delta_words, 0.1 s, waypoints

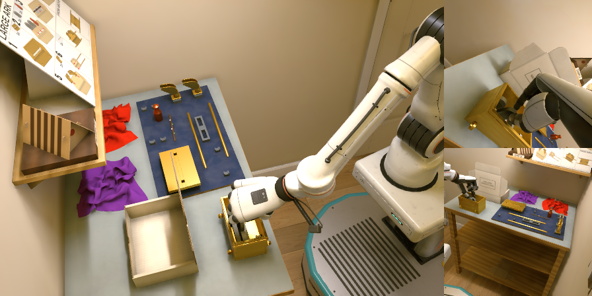R -11 1043 635, -22 92 33, -96 -14 -25, 2, tips 22 50 177, 23 83 179, 9 64 89, -14 61 80, -31 59 72. Camera 1136, -5 76 65, 100 6 0

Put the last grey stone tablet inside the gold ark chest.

R near 1 tipnear 1 tipleft 1 open 3t500497500i499503500m500499500r500500500l501500500
